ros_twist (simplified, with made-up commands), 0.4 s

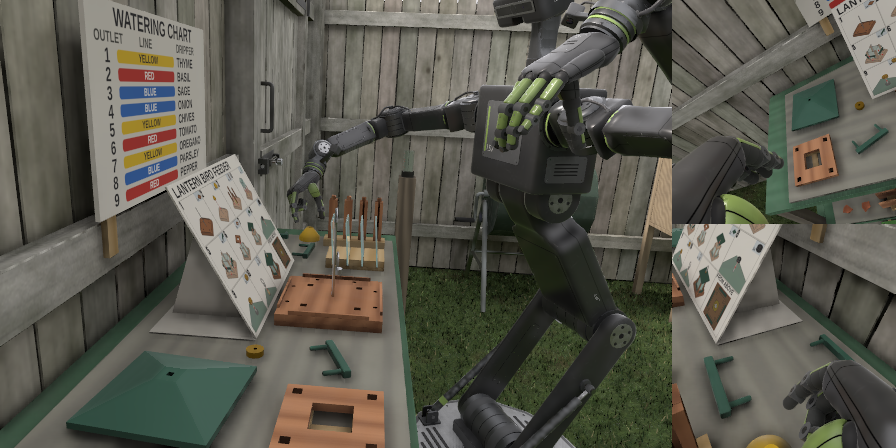R 518 -277 899, -16 44 -88, 94 35 0, 47, tips 15 4 125, 15 89 126, 6 44 74, -10 40 66, -22 39 59. L 389 543 1210, 0 0 -100, -100 0 0, 96, tips 15 12 123, 21 -106 124, 4 -106 125, -13 -107 122, -28 -104 102. Base. Camera 828 1140 1271, -26 -93 -26, -97 25 4

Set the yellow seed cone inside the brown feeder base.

right_twist: {linear: {x: 0.002, y: 0.000, z: -0.005}, angular: {x: 0.00, y: 0.00, z: 0.00}}
right_gripper: {position: 0.052}
right_thumb: {thumb_x: 0.000, thumb_y: 0.000, thumb_z: 0.000}
right_index: {index_x: 0.000, index_y: 0.000, index_z: 0.000}
right_middle: {middle_x: 0.000, middle_y: 0.000, middle_z: 0.000}
right_ring: {ring_x: 0.000, ring_y: 0.000, ring_z: 0.000}
right_little: {little_x: 0.000, little_y: 0.000, little_z: 0.000}
left_twist: {linear: {x: 0.000, y: 0.000, z: 0.000}, angular: {x: 0.00, y: 0.00, z: 0.00}}
left_gripper: {position: 0.096}
left_thumb: {thumb_x: 0.000, thumb_y: 0.000, thumb_z: 0.000}
left_index: {index_x: 0.000, index_y: 0.000, index_z: 0.000}
left_middle: {middle_x: 0.000, middle_y: 0.000, middle_z: 0.000}
left_ring: {ring_x: 0.000, ring_y: 0.000, ring_z: 0.000}
left_little: {little_x: 0.000, little_y: 0.000, little_z: 0.000}
cmd_vel: {linear: {x: 0.000, y: 0.000}, angular: {z: 0.000}}
